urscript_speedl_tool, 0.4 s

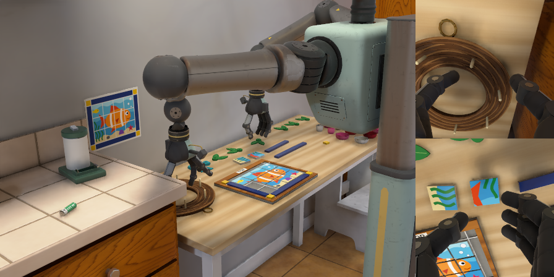R 173 592 1818, -1 100 1, 79 0 61, 39, tips 0 -29 145, 23 28 147, 0 28 147, -23 28 146. L -93 589 1333, 1 100 2, -67 2 -74, 60, tips 0 39 145, 23 -101 131, 0 -38 147, -23 -102 129. Base. Camera 1410, -1 32 95, 100 3 0

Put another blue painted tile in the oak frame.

speedl(in_tool([0.004, 0.006, 0.112, 0.02, -0.02, -0.10]), a=5) # right
rq_move(176) # right
set_thumb([0.000, 0.000, 0.000]) # right
set_index([0.000, 0.000, 0.000]) # right
set_middle([0.000, 0.000, 0.000]) # right
set_ring([0.000, 0.000, 0.000]) # right
speedl(in_tool([0.000, 0.000, 0.000, 0.00, 0.00, 0.00]), a=5) # left
rq_move(134) # left
set_thumb([0.000, 0.000, 0.000]) # left
set_index([0.000, 0.000, 0.000]) # left
set_middle([0.000, 0.000, 0.000]) # left
set_ring([0.000, 0.000, 0.000]) # left
set_base([0.000, 0.000, 0.000])
